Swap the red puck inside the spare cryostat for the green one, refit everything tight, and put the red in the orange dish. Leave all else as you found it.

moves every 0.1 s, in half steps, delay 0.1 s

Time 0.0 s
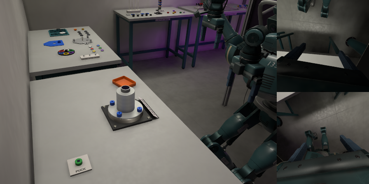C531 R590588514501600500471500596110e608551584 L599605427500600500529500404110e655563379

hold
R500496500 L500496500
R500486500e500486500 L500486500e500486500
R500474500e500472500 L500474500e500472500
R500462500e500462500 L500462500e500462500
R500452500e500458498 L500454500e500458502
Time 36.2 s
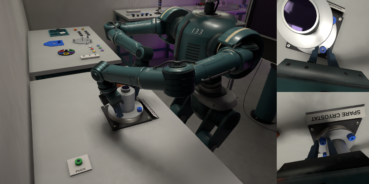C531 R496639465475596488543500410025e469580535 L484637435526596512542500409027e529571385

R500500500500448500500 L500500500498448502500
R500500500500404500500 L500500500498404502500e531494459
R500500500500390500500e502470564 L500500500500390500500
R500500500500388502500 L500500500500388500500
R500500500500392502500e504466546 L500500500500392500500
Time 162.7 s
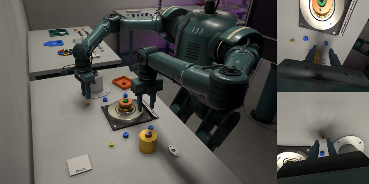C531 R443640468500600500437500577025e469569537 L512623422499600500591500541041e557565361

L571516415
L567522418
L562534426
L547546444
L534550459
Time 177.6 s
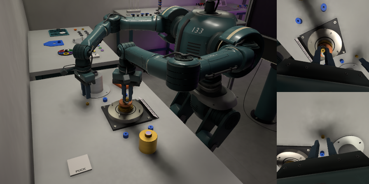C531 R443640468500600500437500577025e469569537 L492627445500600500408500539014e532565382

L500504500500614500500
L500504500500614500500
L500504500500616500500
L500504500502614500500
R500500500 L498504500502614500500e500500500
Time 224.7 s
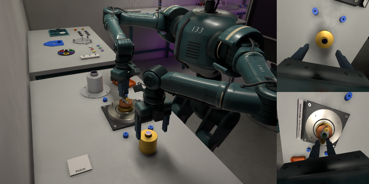C531 R488628455500600500440500420021e469559527 L515628393500600500592500540090e579568353

R507490485500420500500
R507496483500404500500
R507500483500396500500e502502482
R509500483500394502500e504498478
R509500483500394502500
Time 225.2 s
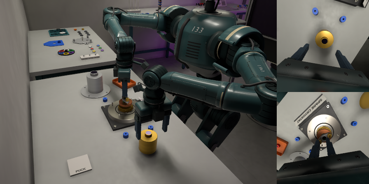C531 R489625451500600500511500401021e470559523 L515628393500600500592500540090e579568353

R508500481500392500500
R507500483500394500500
R507502483500394500500
R507510487500402500500
R503518492500414500500
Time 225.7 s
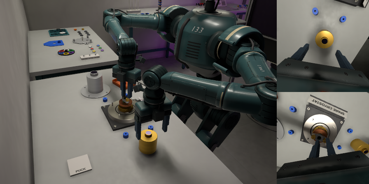C531 R492625446500600500589500455021e471561518 L515628393500600500592500540090e579568353

R502520496500434500500
R502516498500456500478
R500510500498478500500
hold
hold
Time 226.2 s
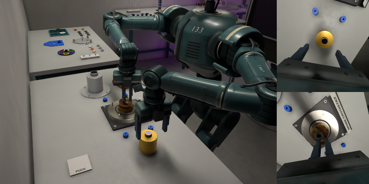C531 R492629445500600500600500507014e471564517 L515628393500600500592500540090e579568353

hold
hold
R500502502502542500500
R500502502502582500500
R500502502500596500500e502492496
R500502502500598500500
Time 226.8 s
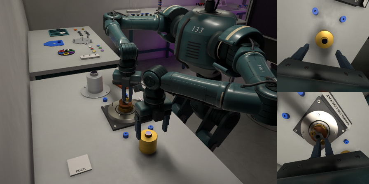C531 R492629445500600500598500479014e471564517 L515628393500600500592500540090e579568353

R500502502500600500500
R500502502500596498500
R500502500500598498500
R498502500500596500500
R498502500500588500500
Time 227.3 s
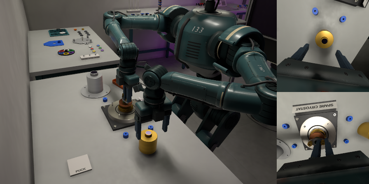C531 R492629445500600500544499410014e471563517 L515628393500600500592500540090e579568353

R498500500500580498500
R500500500500578498500
R500500502500570500500e502494496
R500500502500544500500
hold
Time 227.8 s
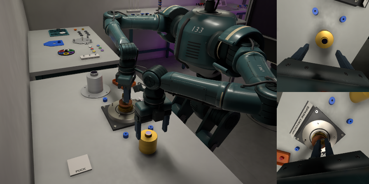C531 R492629445500600500472500404014e471562516 L515628393500600500592500540090e579568353

hold
hold
R500500500500534500500
R500500500500564500500
R498500500500548500500
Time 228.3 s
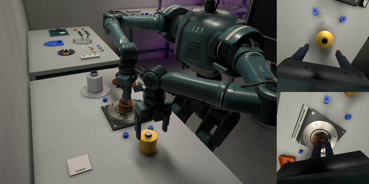C531 R492629445500600500451500413014e471562516 L515628393500600500592500540090e579568353

R498500500500520500500
hold
hold
R500500500500498500510
R500500500500488500508
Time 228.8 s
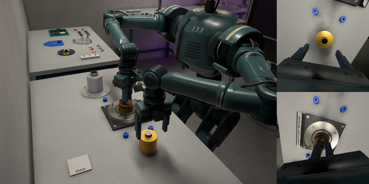C531 R492629445500600500438500421014e471562516 L515628393500600500592500540090e579568353

R500500500500452500500
R500500500500416500500
R500500500500398502500
R500500500500396502500e500498500
R502500500500394500500
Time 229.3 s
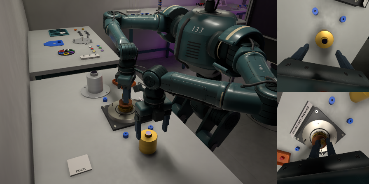C531 R492629445500600500487500401022e471563517 L515628393500600500592500540090e579568353

R500500500500394500500
R500500500500394500500
R500500500500402500500
R500500500500440500500
R500500500500486500478
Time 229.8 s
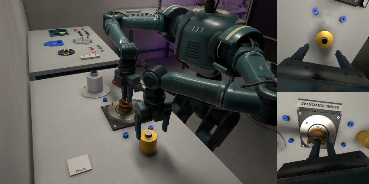C531 R492629445500600500574500433022e471563517 L515628393500600500592500540090e579568353

R500500500500540500500
R500500500500576500500
R498500500500592500500e502494496
R498500500500594500500
R500500500500590500500
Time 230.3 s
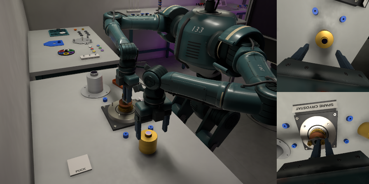C531 R492629445500600500545500411014e471563516 L515628393500600500592500540090e579568353

R500500500500580500500
R500500500500578500500
R500500500500572500500
R500500500500544500500
hold
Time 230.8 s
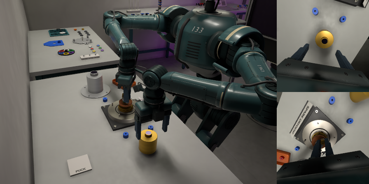C531 R492629445500600500472500404014e471562516 L515628393500600500592500540090e579568353

hold
R500500500500536500500
R500500500500564498500
R500500500500548500500e500490502
hold
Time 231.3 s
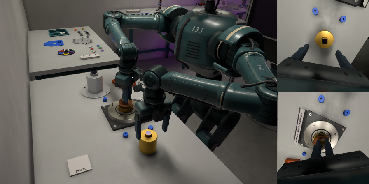C531 R492629445500600500445500417014e471562516 L515628393500600500592500540090e579568353

R500500500500504500500
hold
R500500500500500500510
R500500500500500500508 L497500506
L493500513
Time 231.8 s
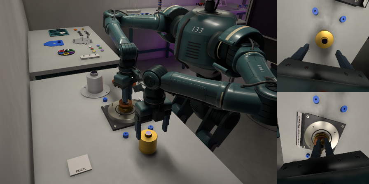C531 R492629445500600500438500421019e471561516 L515628393500600500592500540090e579568353

R498490502500496500500 L492500519
R497480506500490500500 L492500521
R486468519500470500500 L492500519
R471464535500446500540 L493500515
R455472554500422500540 L497500508
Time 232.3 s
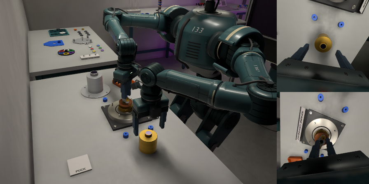C531 R490624448500600500452500412022e471559519 L512628398500600500592500540090e575569354

R446484569500404500540
R438492576500394500540
R437496578500392502540
R439496578500394502540
R437496580500392502540e511500583
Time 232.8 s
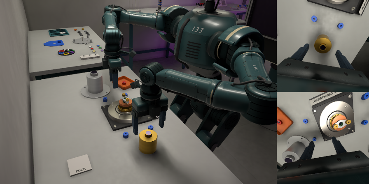C531 R474621467500600500540500408064e469560540 L512628399500600500592500540090e574569355

R437496578502392500536
R437496578502392500500
R437498578500392502500
R439498578500394502500
R442498571500402502500
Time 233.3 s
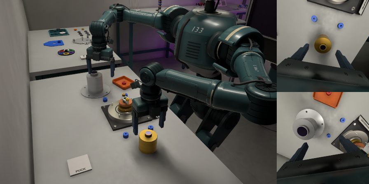C531 R457620488500600500599500483104e473561560 L512628399500600500592500540090e574569355

R449500563500414502500
R464500543502438500500e512500527
R480500526502464500500e507492513
R491500511500482500500e502496504
hold
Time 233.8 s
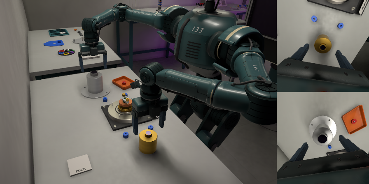C531 R448620501500600500592500540104e477562570 L512628399500600500592500540090e574569355

R500500500
hold
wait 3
L500510500
L500522500
L500534500
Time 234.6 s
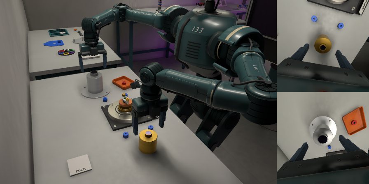C531 R447620501500600500591500541104e477562570 L512628399500600500592500540090e574569355

L500542500
L500546500
L500542500
L502530500
L500516500
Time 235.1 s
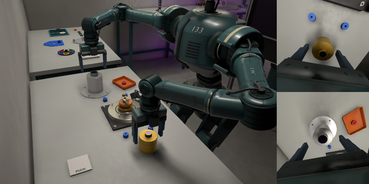C531 R447620501500600500591500541104e477562570 L512639399500600500592500540090e573573355

L500506500
hold
L500500500500500500460
L500500500500500500460
L500500500500500500460
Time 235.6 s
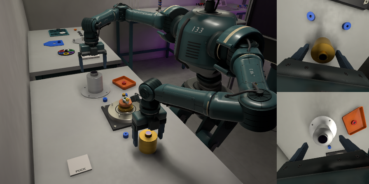C531 R447620501500600500591500541104e477562570 L512641399500600500592500540080e573574355

L500498500500500500460
L500498500500500500460
L500498500500500500490
L500500500500500500490
L500500500500500500490
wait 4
L500492500
L498484504
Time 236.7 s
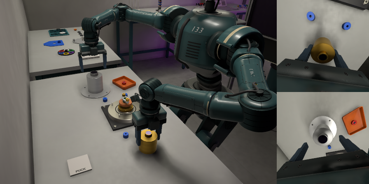C531 R447620501500600500591500541104e477562570 L512641399500600500592500540067e573574355

L491470517
L485458533
L477448552e447476517
L468442569
L465440575
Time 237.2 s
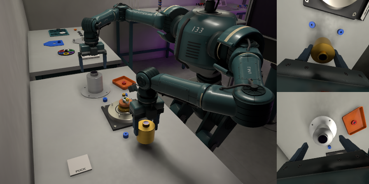C531 R447620501500600500591500541104e477562570 L508631407500600500592500540067e563570358

L465440577
L465444579
L463448582
L461460586
L460472588
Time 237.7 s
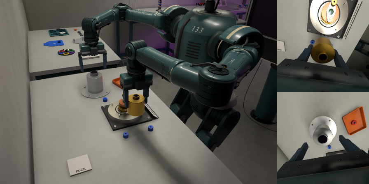C531 R448620501500600500591500541104e477562570 L500617427500600500592500540067e547565367

L461486586e435484564
L465496579
L475504558
L483510538
L491512517
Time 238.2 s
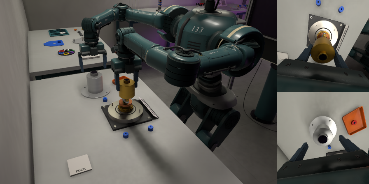C531 R447620501500600500591500541104e477562570 L490614449500600500592500540067e529562385

L498510504
L500506500
hold
hold
L500498500
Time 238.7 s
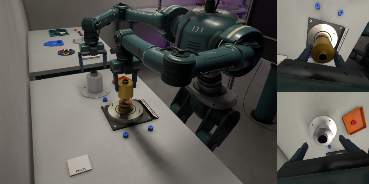C531 R447620501500600500591500541104e477562570 L490616450500600500592500540067e529563385

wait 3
L500502500
L500506500
L500510500
L500510500
L500510500
L502510500
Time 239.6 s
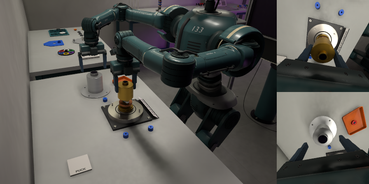C531 R447620501500600500591500541104e477562570 L490618450500600500592500540067e529564385

L502510500
L500512500
L500512500
L500510500
L500508500
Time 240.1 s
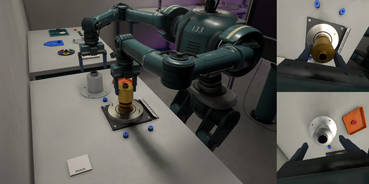C531 R447620501500600500591500541104e477562570 L490621450500600500592500540067e529565385

L500510500
L500510500
L500510500
L500510500
L500510500
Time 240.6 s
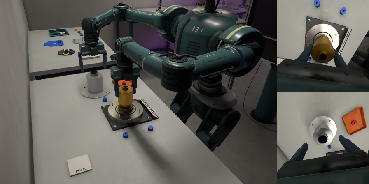C531 R447620501500600500591500541104e477562570 L490623450500600500592500540067e529567385

L500510500
L500510500
L500510500
L500510500
L500510500
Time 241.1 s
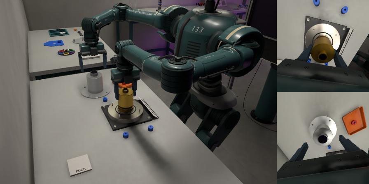C531 R447620501500600500591500541104e477562570 L490626450500600500592500540067e529568385

L500510500
L500510500
L500510500
L502510500
L502510500
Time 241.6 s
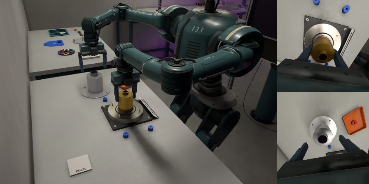C531 R447620501500600500591500541104e477562570 L490629450500600500592500540067e529570385

L500508500
hold
hold
R500512498e500514500
R500524498
